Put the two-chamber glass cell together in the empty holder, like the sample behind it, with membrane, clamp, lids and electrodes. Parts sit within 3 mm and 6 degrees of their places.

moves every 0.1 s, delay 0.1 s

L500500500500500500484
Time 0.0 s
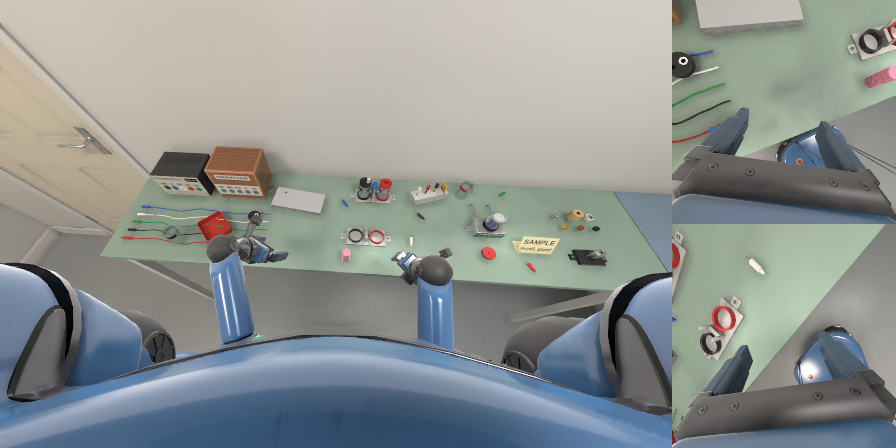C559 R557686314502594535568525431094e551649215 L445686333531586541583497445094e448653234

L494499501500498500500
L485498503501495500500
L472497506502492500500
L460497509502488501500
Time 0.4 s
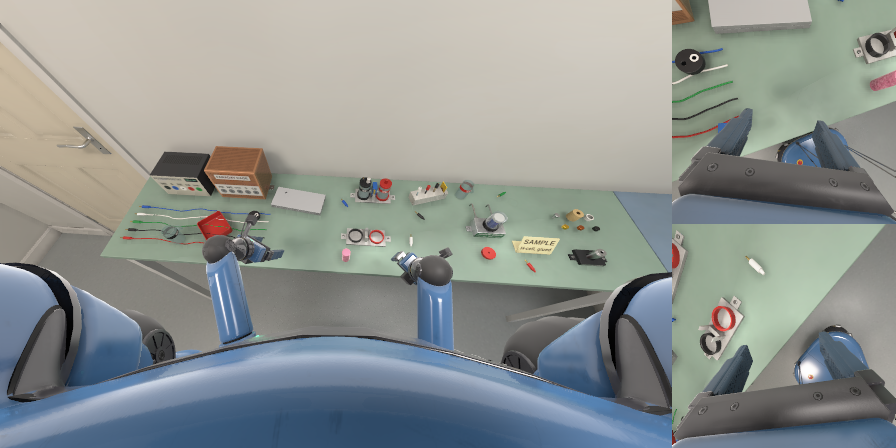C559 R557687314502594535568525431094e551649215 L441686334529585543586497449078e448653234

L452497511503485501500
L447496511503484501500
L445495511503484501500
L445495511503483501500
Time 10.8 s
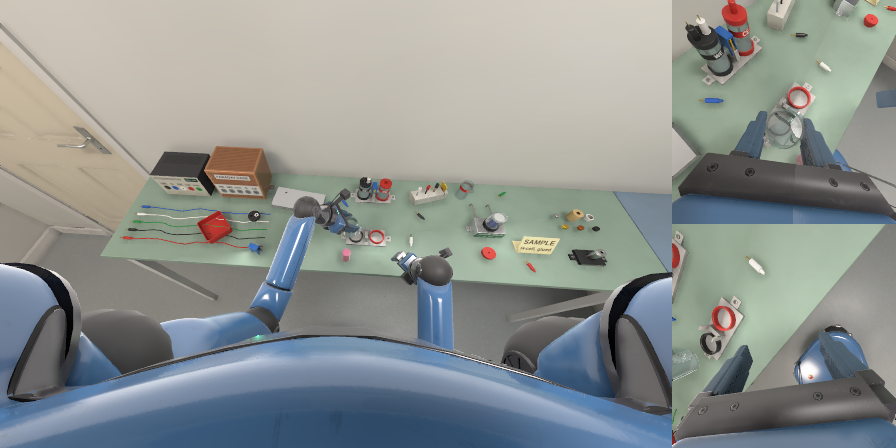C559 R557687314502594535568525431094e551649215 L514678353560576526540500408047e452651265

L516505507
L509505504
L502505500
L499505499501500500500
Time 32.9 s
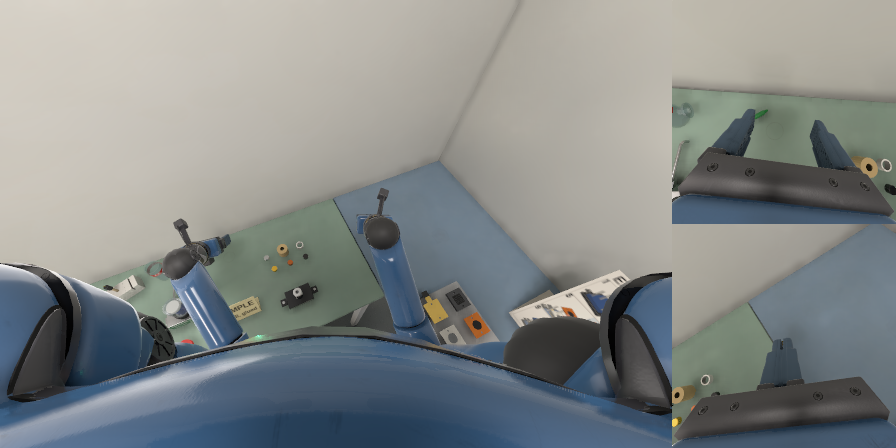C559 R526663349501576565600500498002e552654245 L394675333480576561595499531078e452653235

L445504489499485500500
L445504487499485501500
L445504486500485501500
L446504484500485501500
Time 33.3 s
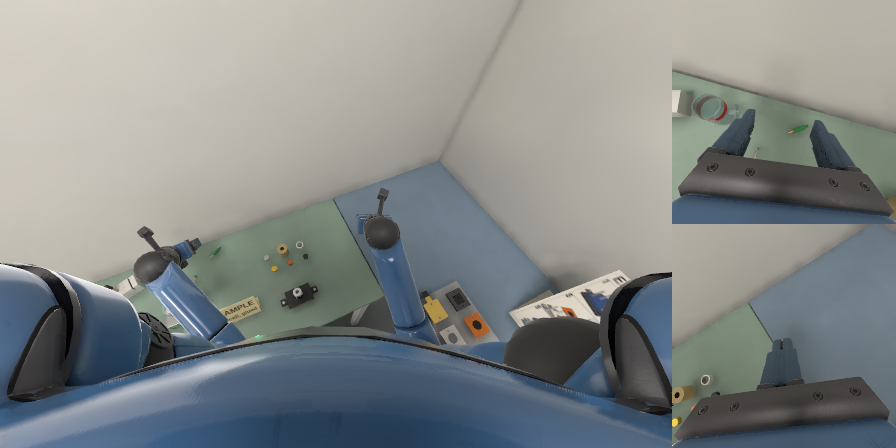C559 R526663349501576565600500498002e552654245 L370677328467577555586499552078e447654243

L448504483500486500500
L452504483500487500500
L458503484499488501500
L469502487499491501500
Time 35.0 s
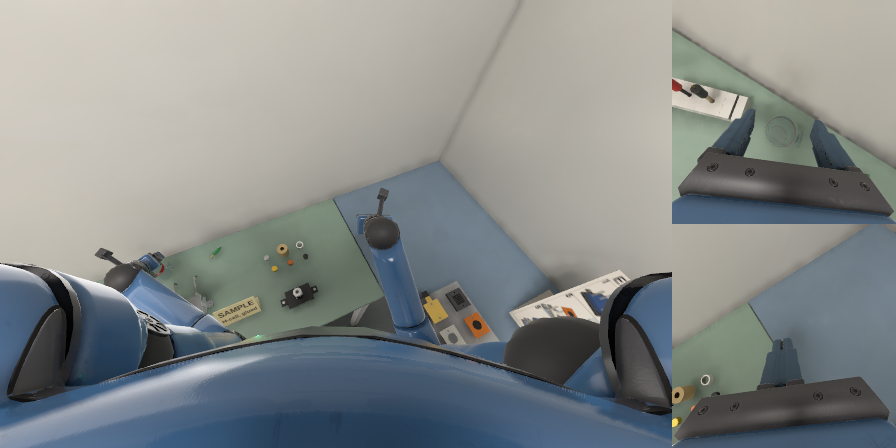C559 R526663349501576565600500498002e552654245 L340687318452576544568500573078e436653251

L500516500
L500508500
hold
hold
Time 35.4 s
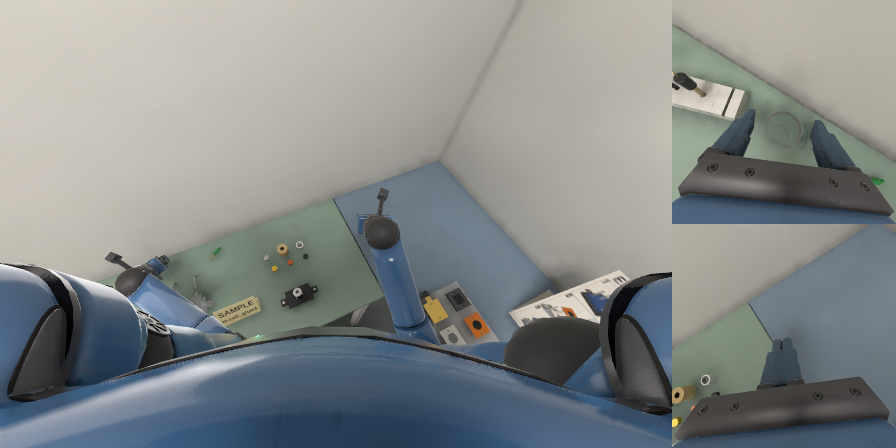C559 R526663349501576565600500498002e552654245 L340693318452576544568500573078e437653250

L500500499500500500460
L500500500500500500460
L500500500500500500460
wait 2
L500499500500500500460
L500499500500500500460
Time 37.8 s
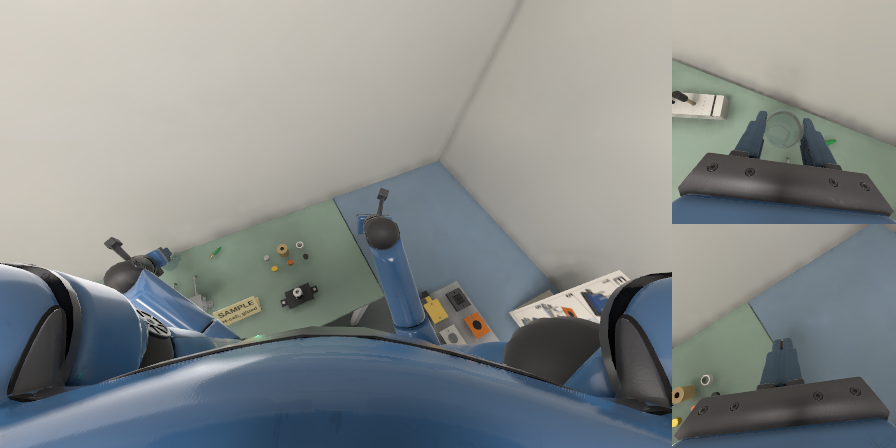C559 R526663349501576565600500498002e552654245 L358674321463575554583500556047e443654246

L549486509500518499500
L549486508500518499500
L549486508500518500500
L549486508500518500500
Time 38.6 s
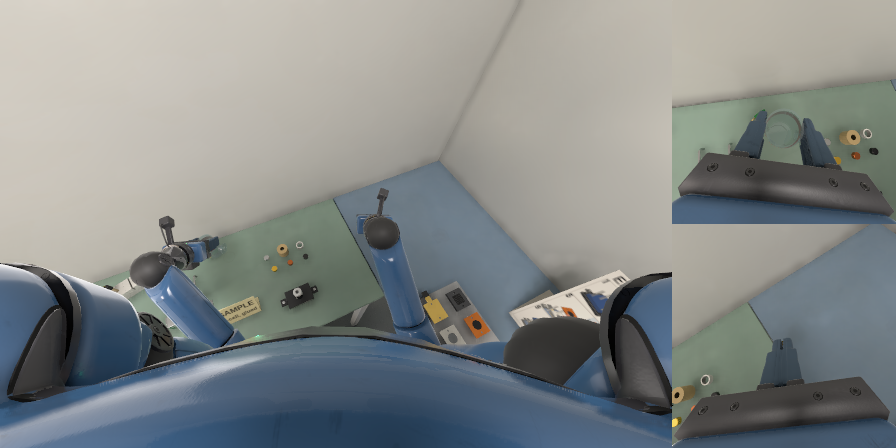C559 R526663349501576565600500498002e552654245 L399663328494576565600500508047e452653238

L550486507501518500500
L550486507500518500500
L549485507500518499500
L548485507500518499500
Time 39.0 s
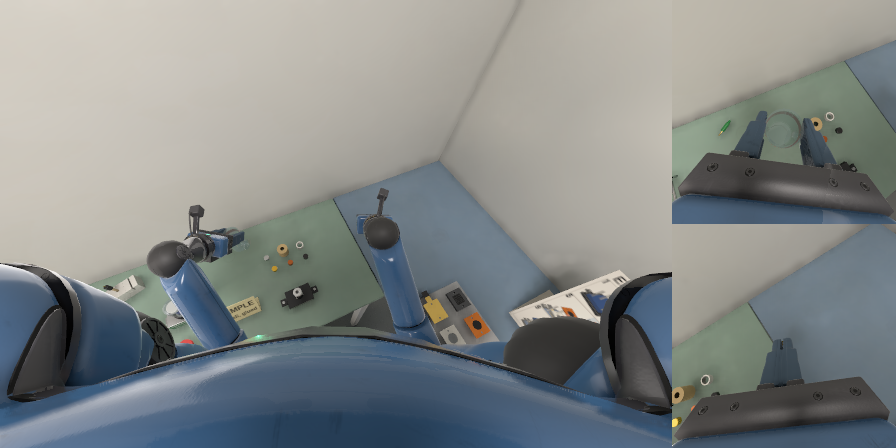C559 R526663349501576565600500498002e552654245 L424656331514576564597501477047e451653236

L544487506500517500500
L537488505500514500500
L528492504500510499500
L518495503500507499500
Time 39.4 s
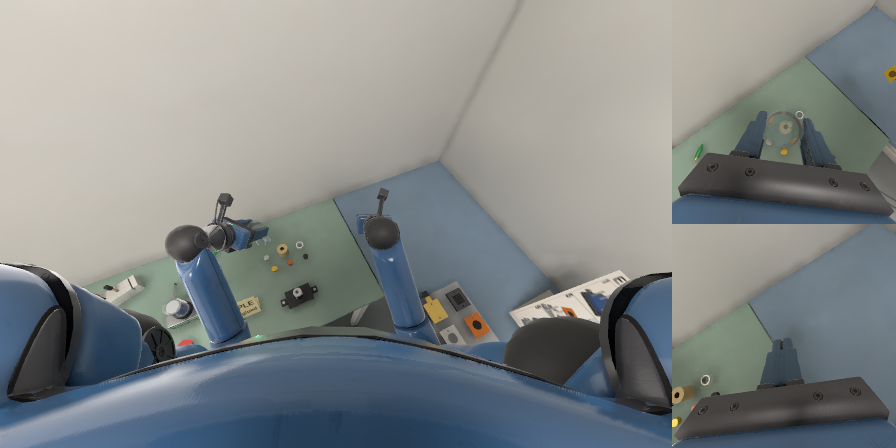C559 R526663349501576565600500498002e552654245 L441650333528576559590501456047e447654240

L509497501
hold
hold
hold
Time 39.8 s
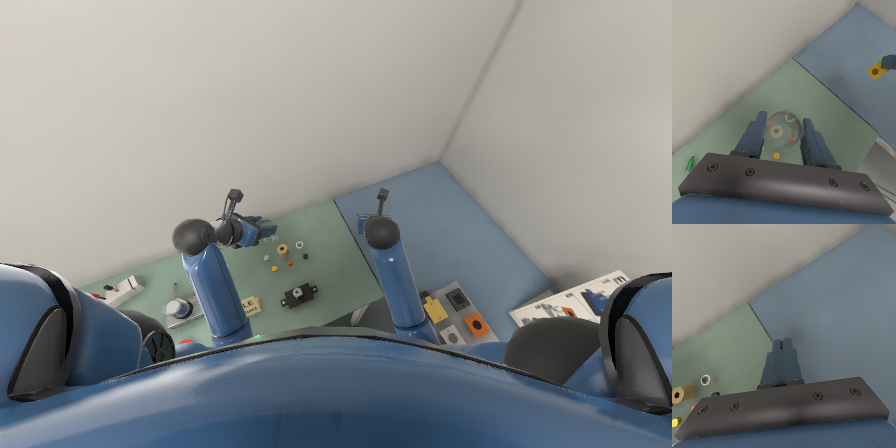C559 R526663349501576565600500498002e552654245 L448648334534576556586500449047e446654241

B499501500
B498504499
B495509498
B492514496
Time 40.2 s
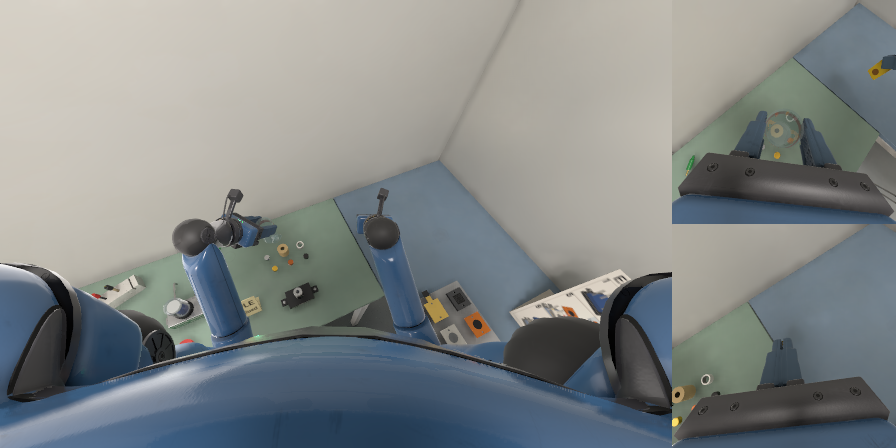C559 R525663349501576565600500498002e552654245 L448648334533576556586500449047e446654241

B489519495
B487523495
B484526494
B482529492
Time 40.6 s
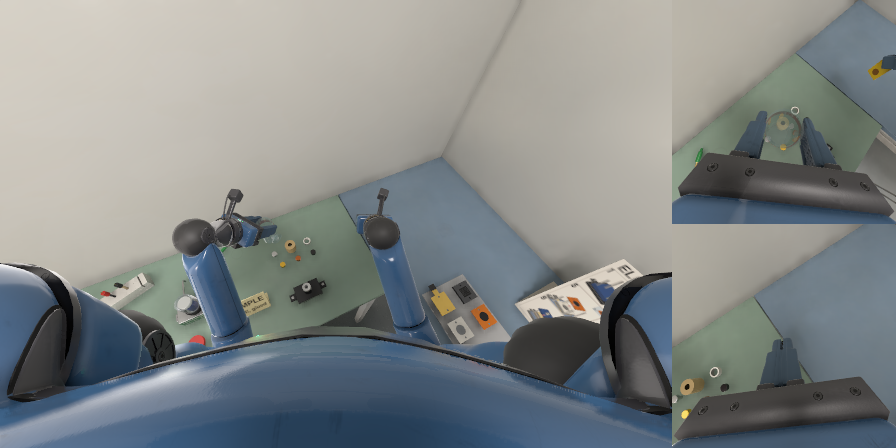C559 R526663349501576565600500498002e553654246 L448649334533576556586500449047e447654242

B481533491
B480536491
B478538491
B477540490
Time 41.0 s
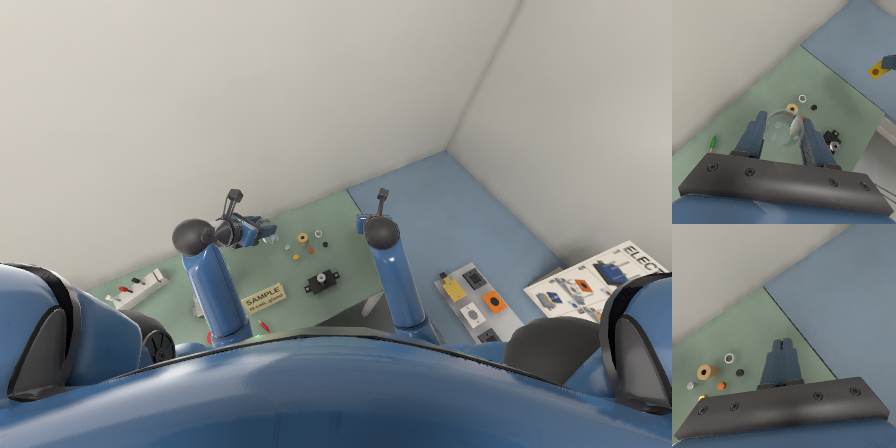C559 R525663349501576565600500498002e554654246 L448648334533576556586500449047e447654242

B476542490
B475542489
B475543489
B476543489
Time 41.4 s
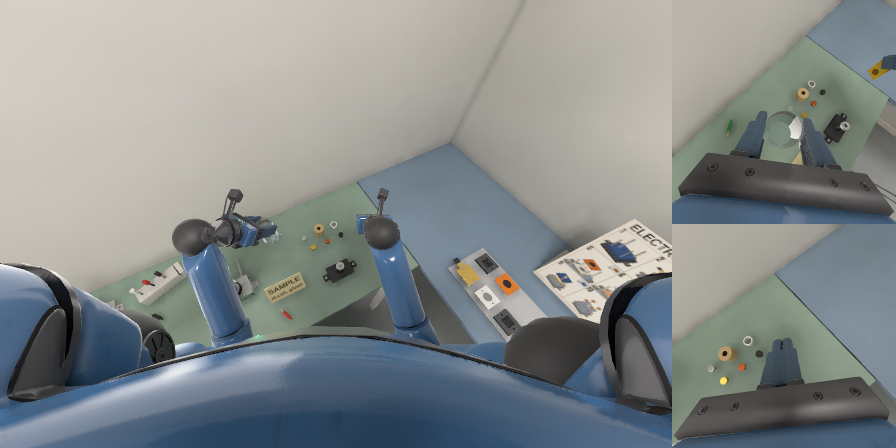C559 R526663349501576565600500498002e555654246 L448649334534576556586500449047e449654243

B476542490
B476540490
B477539490
B479537491
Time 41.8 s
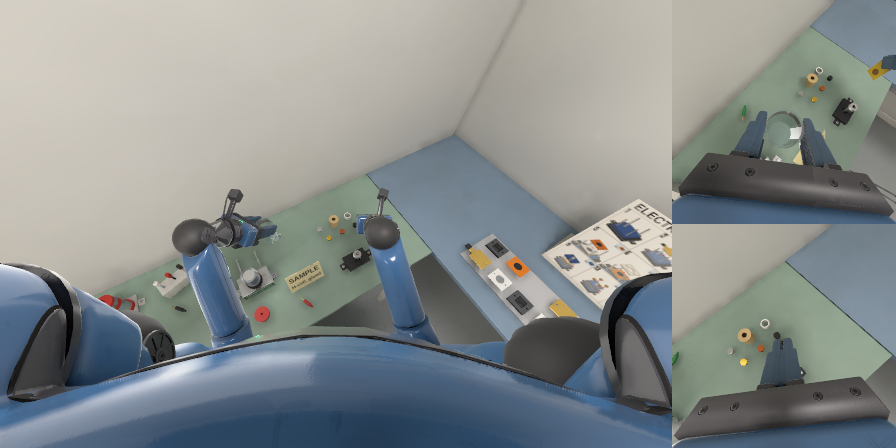C559 R526663349501576565600500498002e555654246 L448649334534576556586500449047e449654243

B480534492
B482531492
B484528492
B486525494
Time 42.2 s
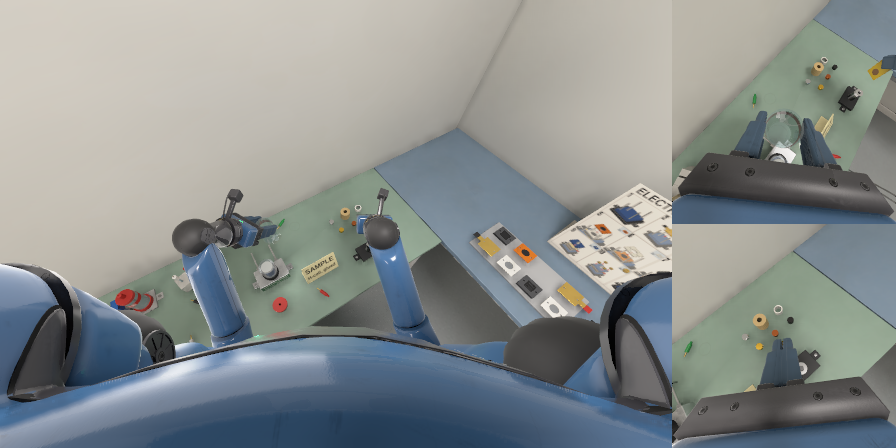C559 R526662349501576565600500498002e554654246 L448648335534576556586500449047e448654243

B488521495
B491516496
B493511497
B496506498
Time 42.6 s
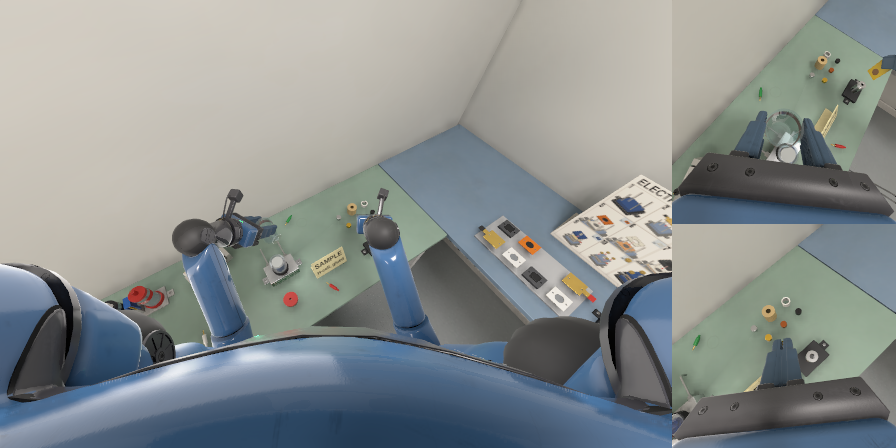C559 R526662349501576565600500498002e554654245 L448649335534576556586500449047e448654242

B498503499
B498503500
B495506499
B492510497
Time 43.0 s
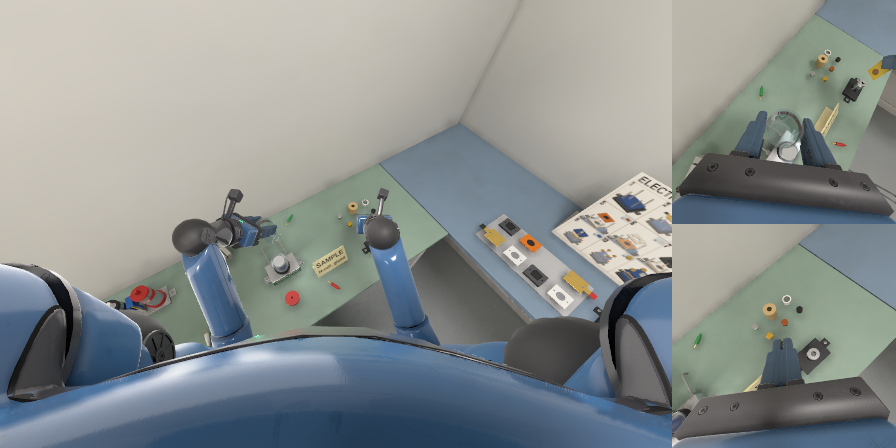C559 R525663349501576565600500498002e552654244 L448648334533576556586500449047e446654241

B488515495
B484520495
B481523494
B479526493
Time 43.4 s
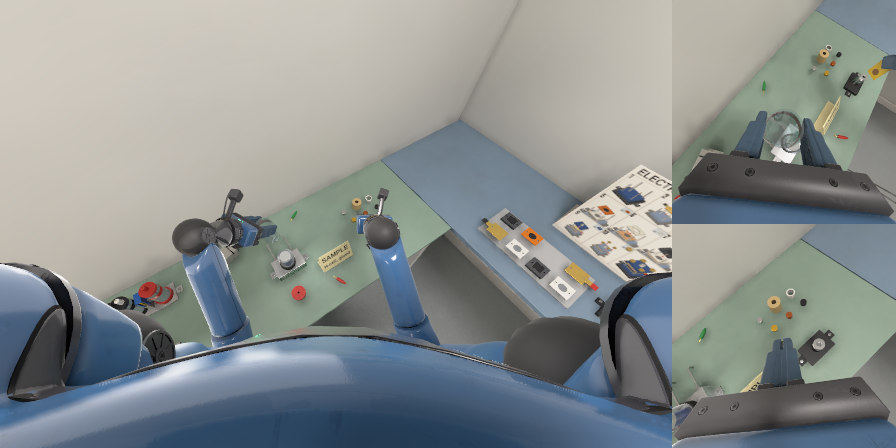C559 R525663349501576565600500498002e552654244 L448649334533576556586500449047e445654241

B477529492
B475531491
B474533490
B472536490
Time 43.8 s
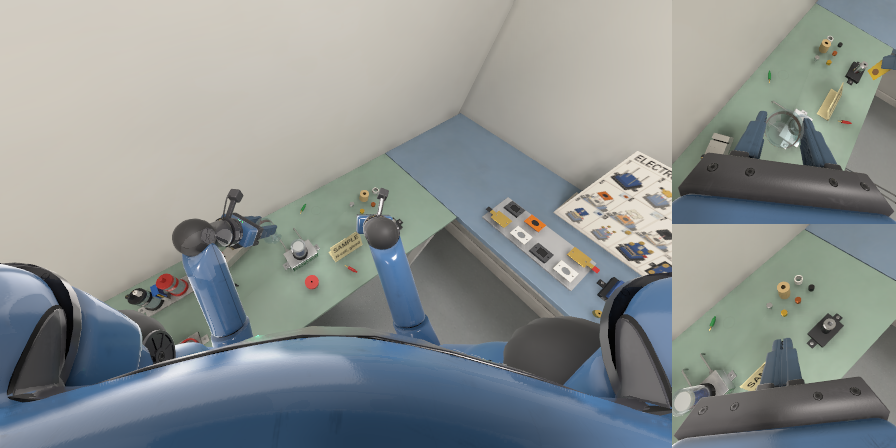C559 R526663349501576565600500498002e554654246 L448649334533576556586500449047e448654242

L499499499 B470538490
B469538489
B469538489
B469539489
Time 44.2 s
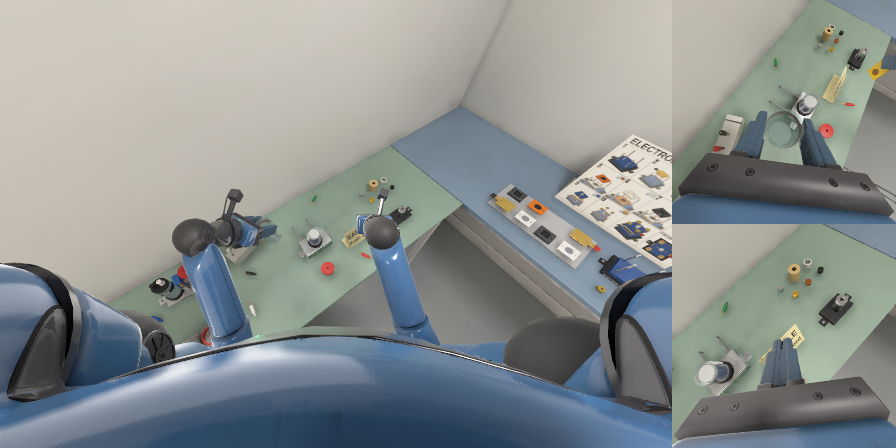C559 R526662349501576565600500498002e555654247 L448648334534576556586500449047e448654243

B470539489
B470538489
B471536490
B472534491
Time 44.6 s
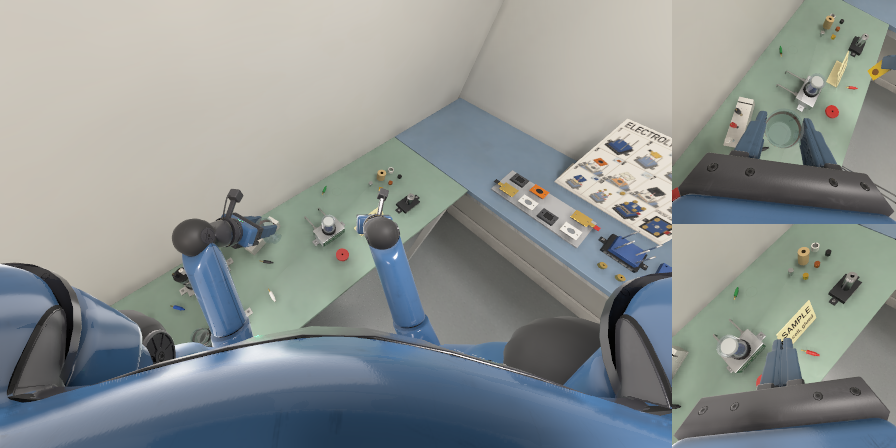C559 R526662349501576565600500498002e552654245 L448648334533576556586500449047e446654242

B474533491
B476530491
B478527492
B481524493
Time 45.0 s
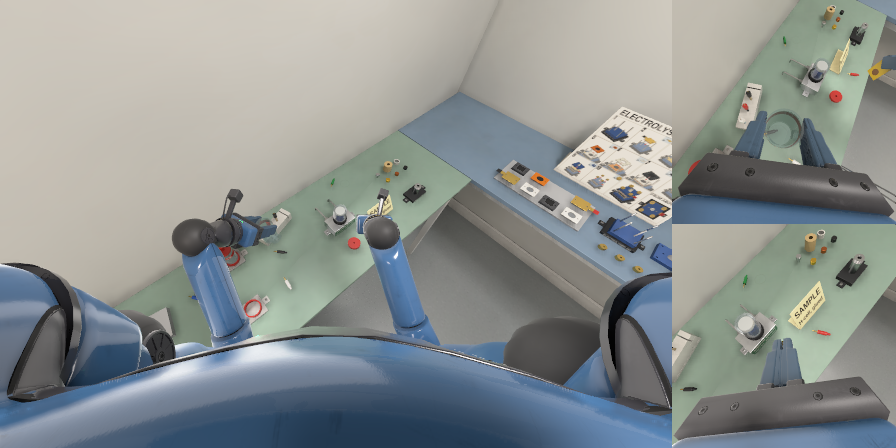C559 R526662349501576565600500498002e554654247 L448648335534576556586500449047e448654243

B484520494
B487516496
B490513497
B493509497
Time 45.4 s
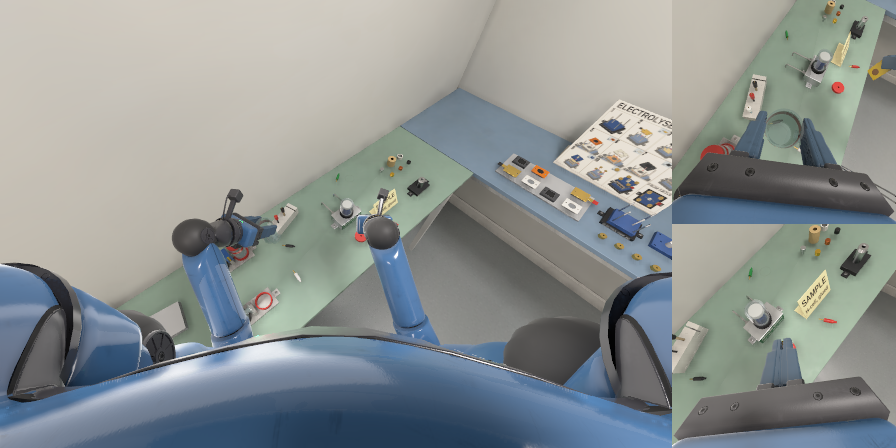C559 R526662349501576565600500498002e554654246 L448648335534576556586500449047e447654242

B496504498
B498502500
B496504499
B492507498
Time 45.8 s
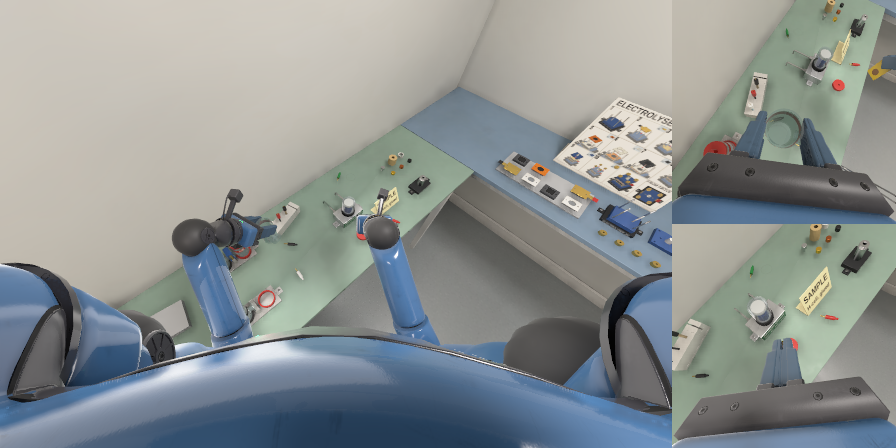C559 R526662349501576565600500498002e553654245 L448648335534576556586500449047e446654242

B487511496
B483516495
B479520494
B475522493
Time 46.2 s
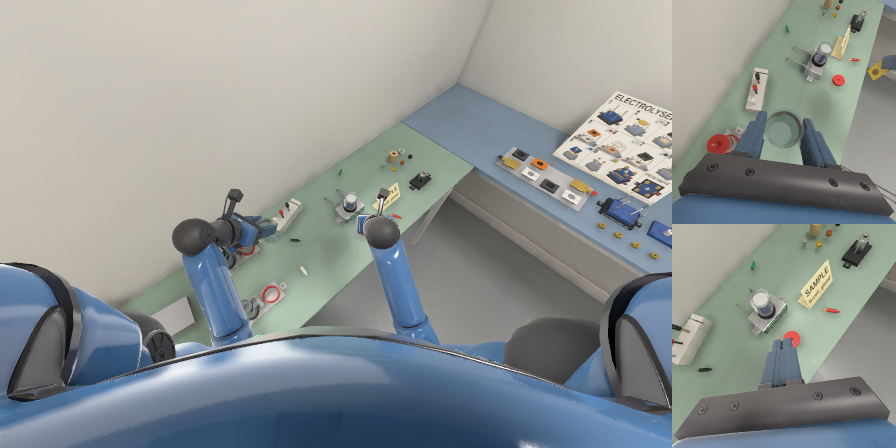C559 R525663349501576565600500498002e553654245 L448648334533576556586500449047e447654242

B472525492
B470527491
B468529491
B466531490
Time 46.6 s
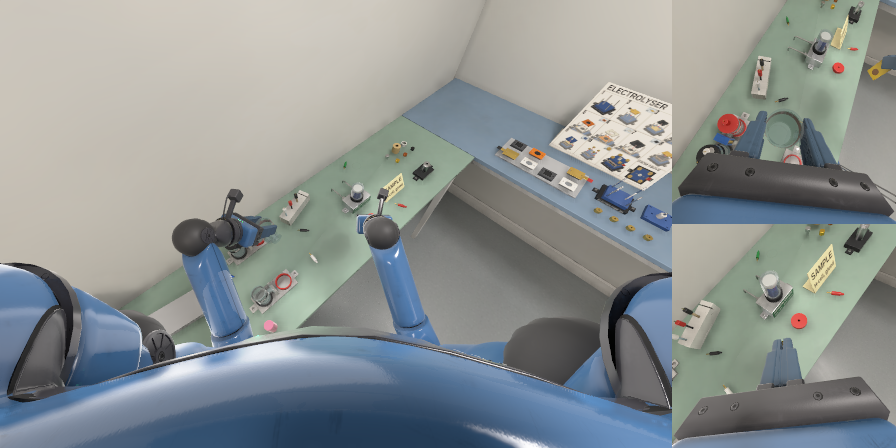C559 R526663349501576565600500498002e553654246 L448648334533576556586500449047e447654243

B464533490
B462534489
B461535489
B462535489
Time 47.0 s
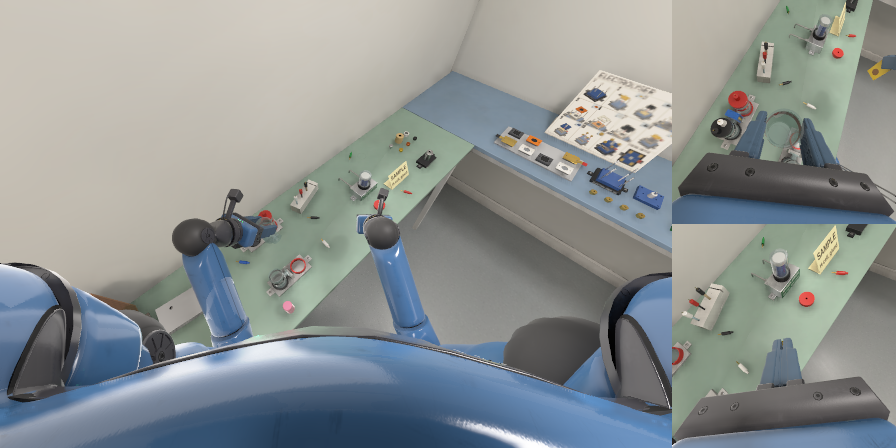C559 R526663349501576565600500498002e554654247 L448648334533576556586500449047e448654243

B462535489
B463534489
B464533489
B466531490
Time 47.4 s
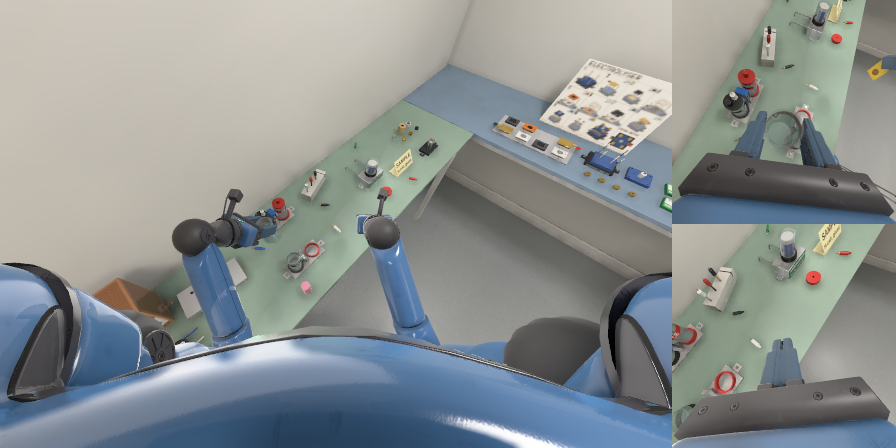C559 R526662349501576565600500498002e554654247 L448648335534576556586500449047e448654244

B468529491
B471526492
B473524492
B476521493
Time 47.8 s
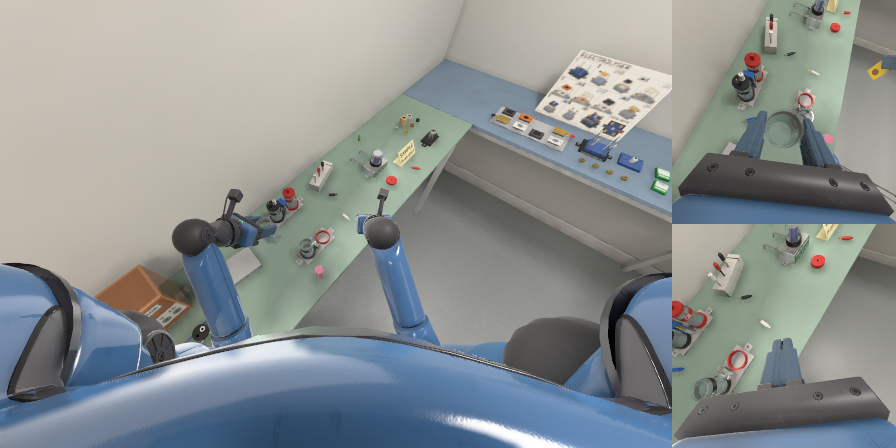C559 R526662349501576565600500498002e553654245 L448648335534576556586500449047e447654242

B480518494
B485514495
B489511496
B492507498
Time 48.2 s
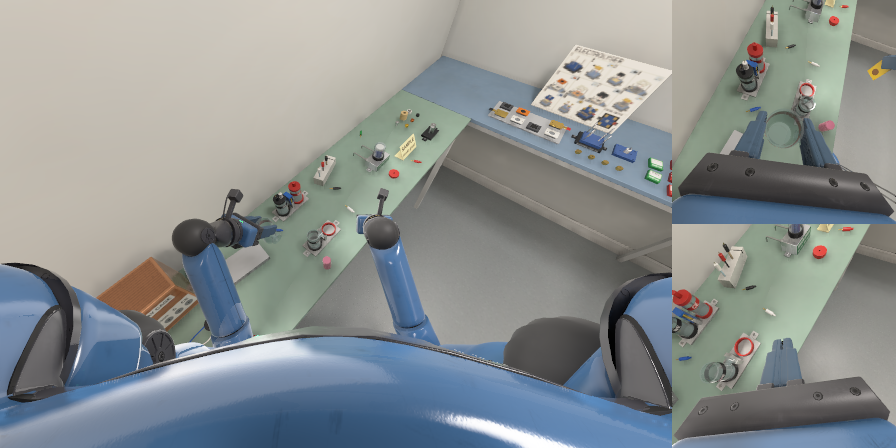C559 R526662349501576565600500498002e553654245 L448648335534576556586500449047e447654242

hold
hold
hold
hold
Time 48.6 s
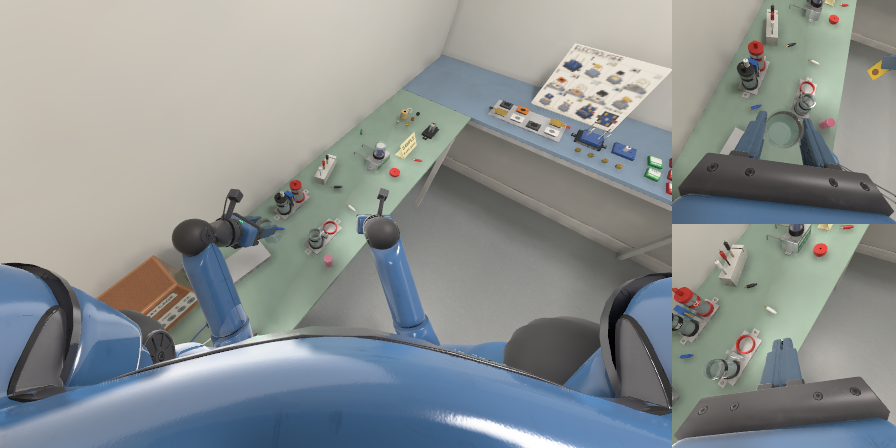C559 R526662349501576565600500498002e553654245 L448648335534576556586500449047e447654242

hold
hold
L500503503500503501500
L503509509499507502500
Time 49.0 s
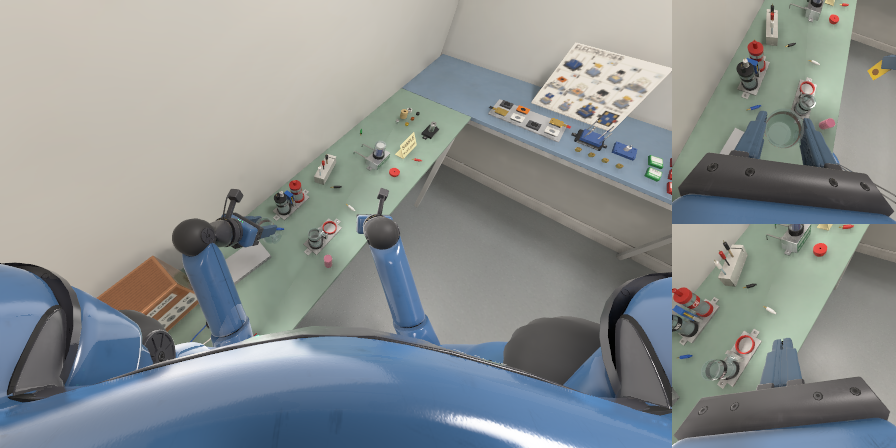C559 R526663349501576565600500498002e552654245 L448649335534576556586500448047e446654242

L506515515498511502500
L508519520497514503500
L509520522497516504500
L510521522497517504500
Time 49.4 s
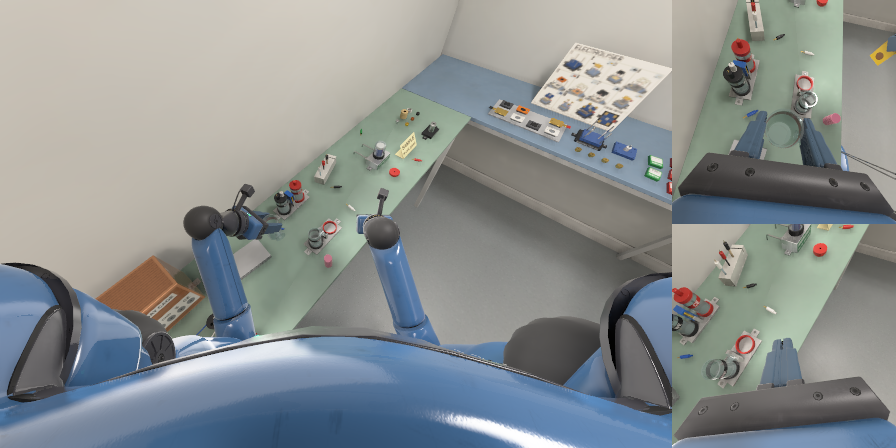C559 R526663349501576565600500498002e552654245 L451656342540579546574502433047e444654249

L511520521498518503500
L511519520498518503500
L512517519498518503500
L513516518498518502500
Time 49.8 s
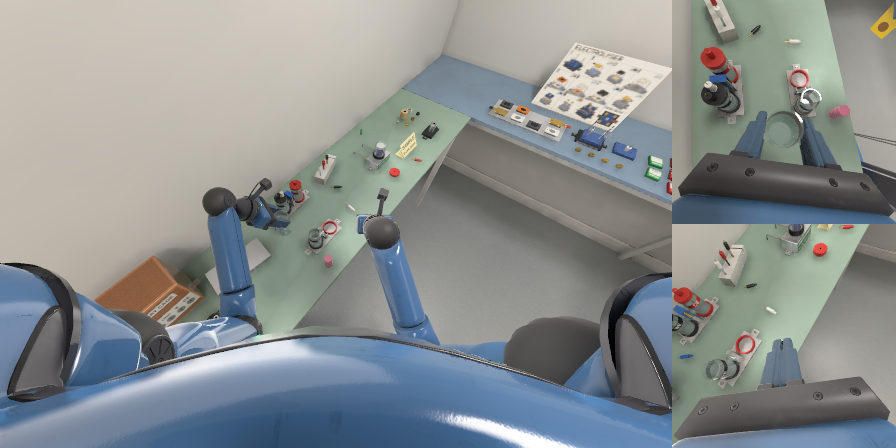C559 R526662349501576565600500498002e552654245 L455664350546583533556502417047e442652261

L514515517499518501500
L514513516499518501500
L515511514499518500500
L516510513499518500500
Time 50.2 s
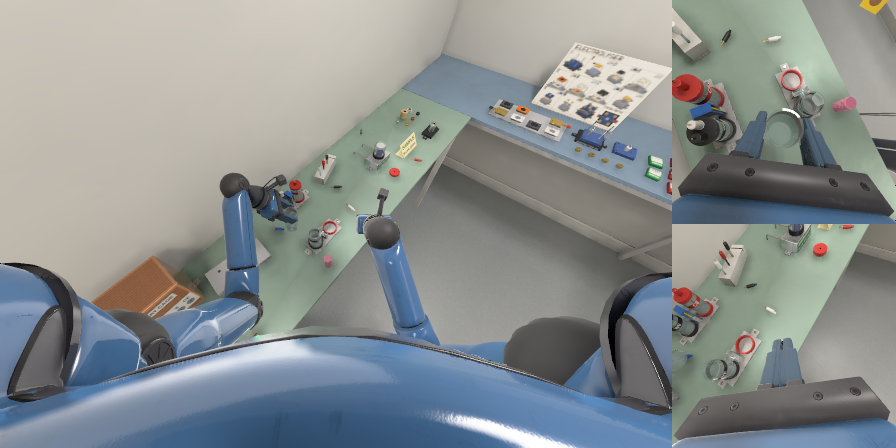C559 R526663349501576565600500498002e552654245 L462672359552584515527500404047e441649274

L516509512499518499500
L517507511499518499500
L517506510499518498500
L517505508499518498500
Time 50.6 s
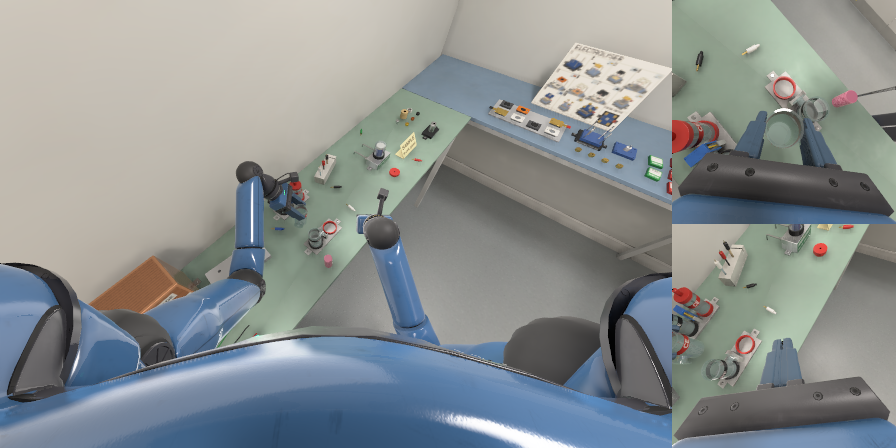C559 R526663349501576565600500498002e552654245 L470676364555584498498498400047e442644286

L518503507500518497500
L519501505500518496500
L519499504499518496500
L518498503499517496500
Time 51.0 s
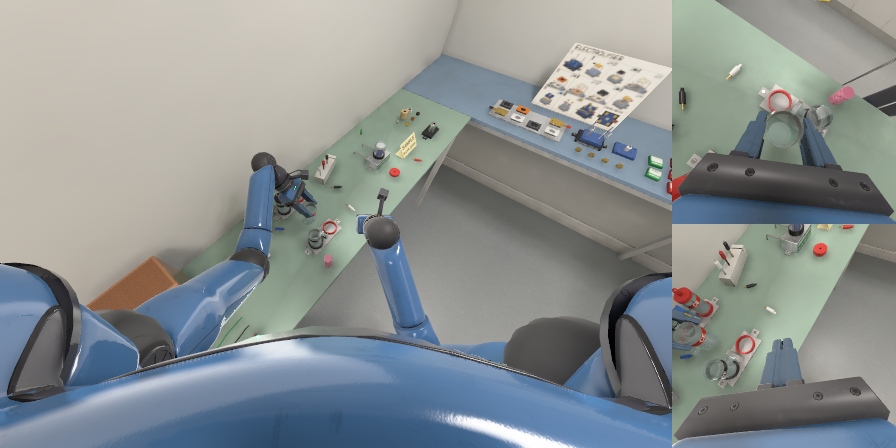C559 R526663349501576565600500498002e552654245 L478678367556581481470498405047e445637297

L517498501499516495500
L515497500500514496500
L511497500500510497500
L507498499500506498500
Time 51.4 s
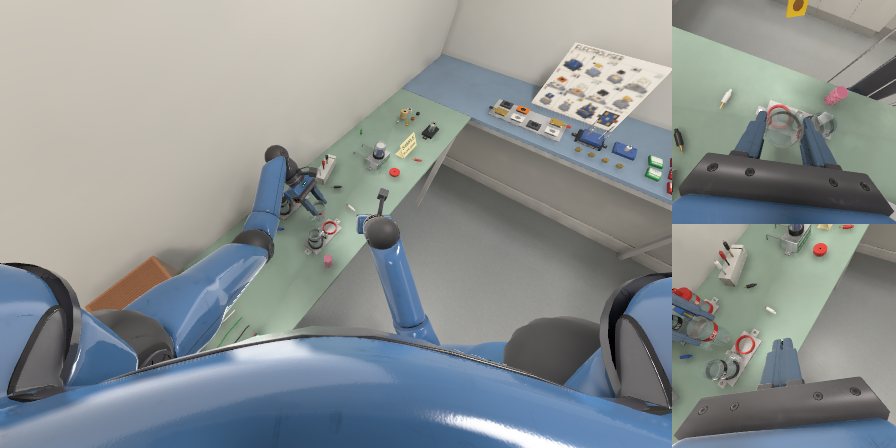C559 R526663349501576565600500498002e552654244 L485677368555577467449500414047e448630307

L503499500500503499500
hold
hold
hold
hold
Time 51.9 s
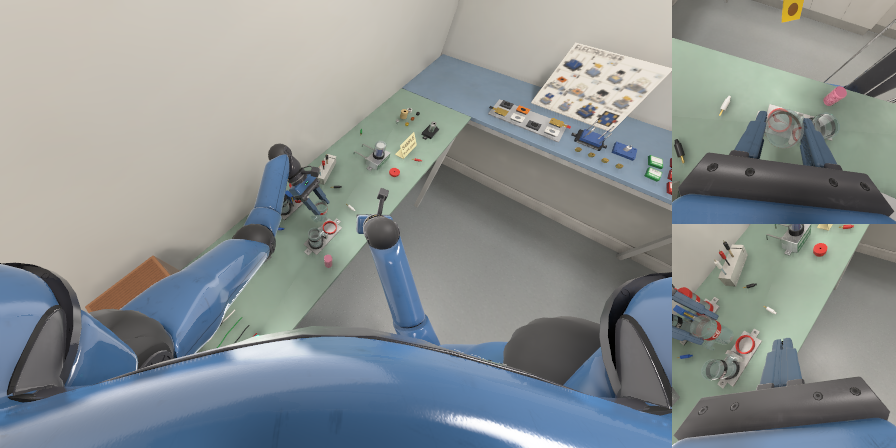C559 R526663349501576565600500498002e552654245 L487677368555576464445500416047e449628309

L500499499
hold
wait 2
L507501495
L514504491
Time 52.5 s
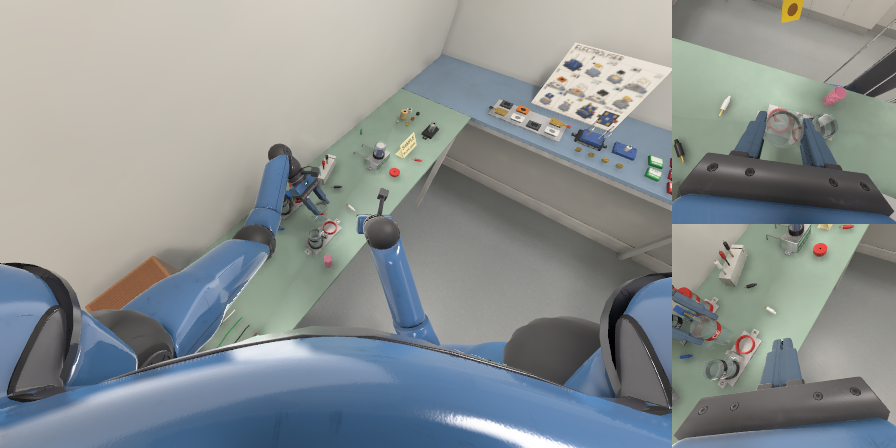C559 R526663349501576565600500498002e552654245 L487677368555576465445500416047e449628309

L517506489
L515506490
L509506493
L503506498
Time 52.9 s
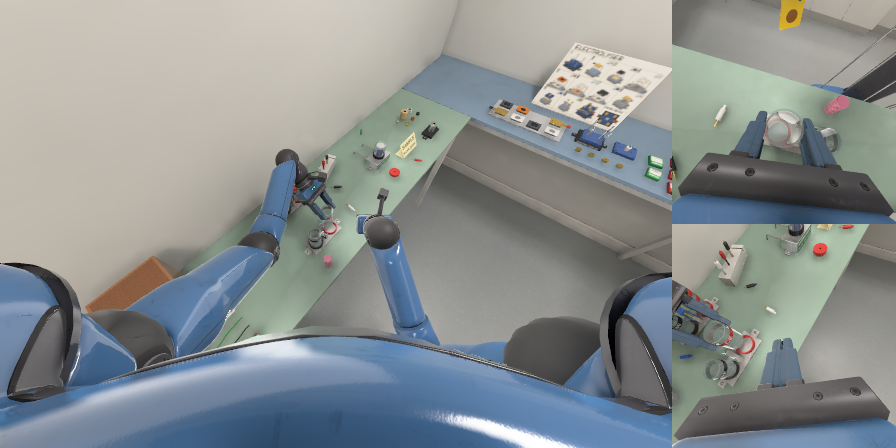C559 R526663349501576565600500498002e552654245 L492679364554576465445500416047e452631305

L500505500
L499505500
L499508500
L500511500
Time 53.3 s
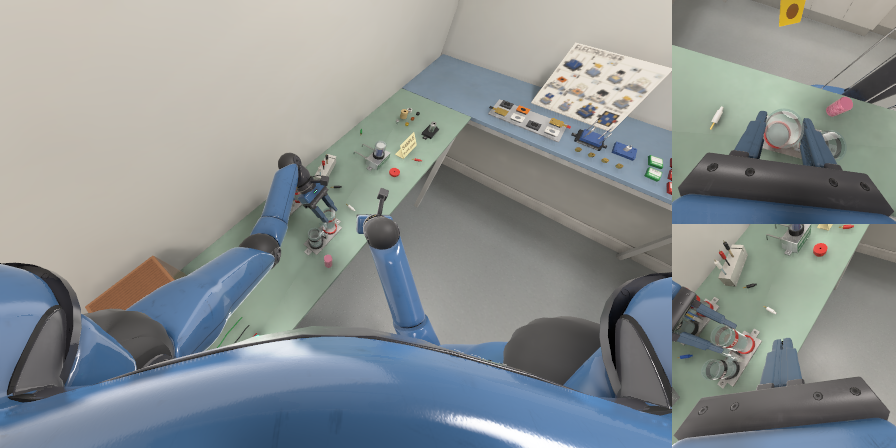C559 R526663349501576565600500498002e552654245 L494682363555576464445500416047e452631304

L500512500
L500512500
L500511500
L500509500
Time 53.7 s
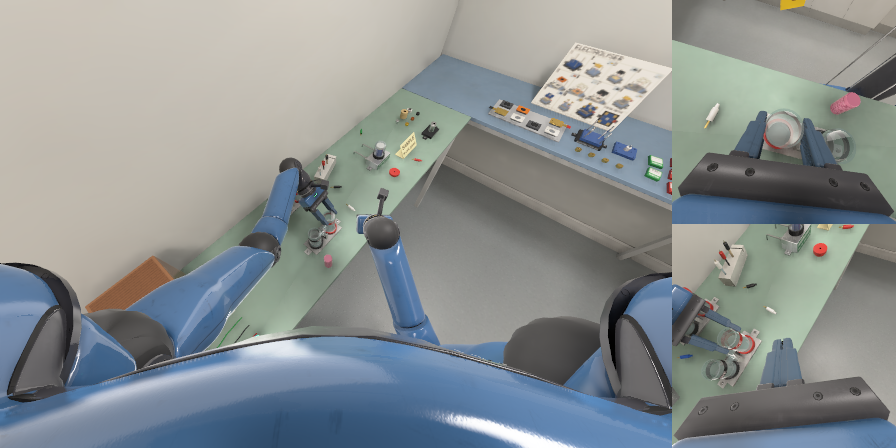C559 R526663349501576565600500498002e552654245 L494687363555576464445500416047e452631305

L500507500
L499506500
L499504500
hold
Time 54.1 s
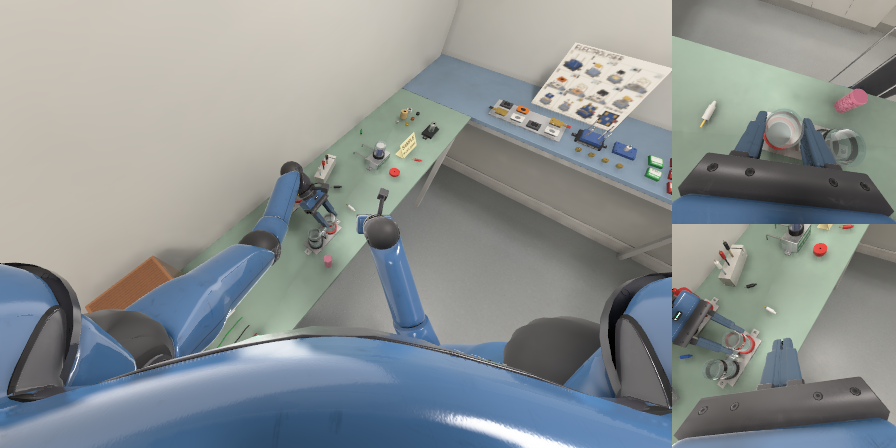C559 R526663349501576565600500498002e552654245 L494691363555576464445501416047e452630306

hold
L499500499500500500513
hold
hold
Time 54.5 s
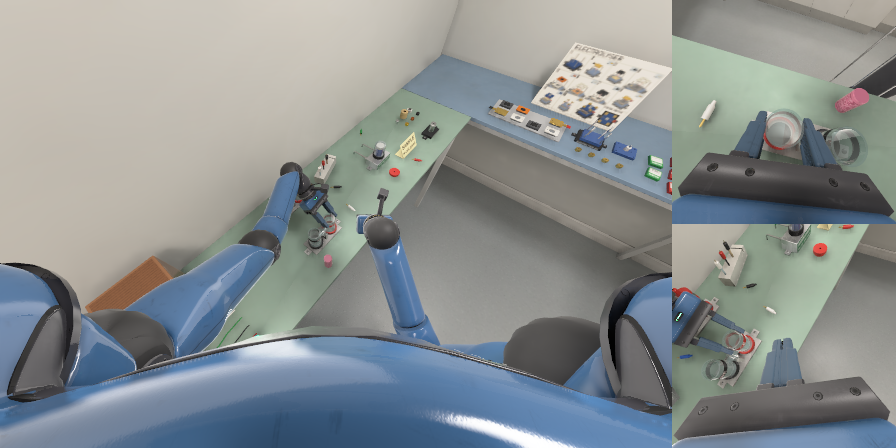C559 R526663349501576565600500498002e552654245 L494691363555575465445501416047e452630306

hold
L500500500
hold
L501495500
